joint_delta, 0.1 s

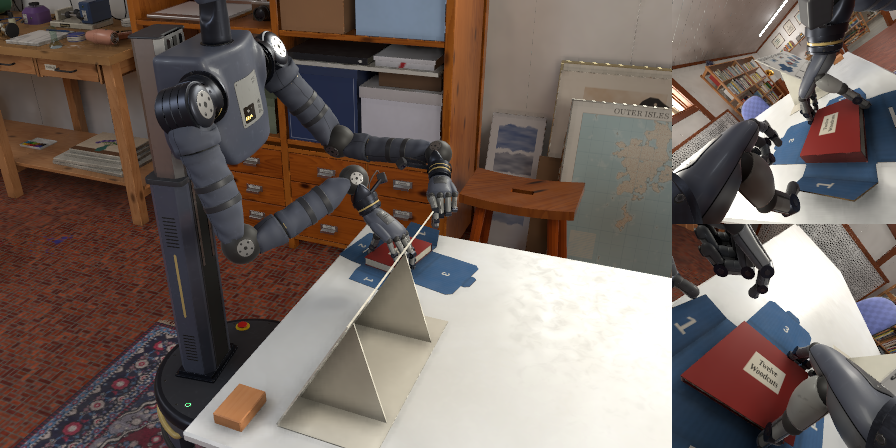R joints 16 5 -41 103 -17 -93 55, 491 -63 761, -2 -3 -100, 95 -31 -1, 96, tips 16 -16 121, 21 101 125, 4 100 126, -12 99 122, -27 94 107. L joints 30 16 -20 71 83 -69 -73, 576 62 800, 11 -45 -89, -20 86 -46, 37, tips 16 -12 114, 15 -84 116, 6 -44 74, -10 -40 66, -21 -39 60. Torso joints 672. Base. Camera 830 -1518 1666, -28 84 -47, 96 29 -4

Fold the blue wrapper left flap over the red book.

R494503495496494510506491t496522503i499474503m501487501r501491501l501499501 L472519515512516494479501t501500500i500500500m500500500r500500500l500500501
